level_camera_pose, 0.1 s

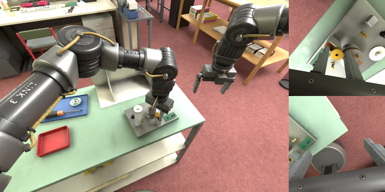R 280 444 418, 0 100 0, 100 0 -4, 110. L 61 548 363, 0 100 0, -81 0 59, 31. Base. Camera 647, 0 76 66, 100 0 0
R570611354500600500600500496110 L515637341500600500419500559031 B500500500

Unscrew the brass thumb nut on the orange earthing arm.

L515636341500600500420500560039
